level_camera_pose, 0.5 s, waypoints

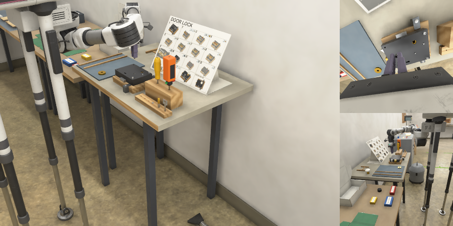R -180 678 1706, -1 100 -1, 52 0 -85, 8. Base. Camera 1691, 0 51 86, 100 0 0
R455669677499600499552500415008 B500500500

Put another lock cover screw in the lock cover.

R452681686500600499563500422000
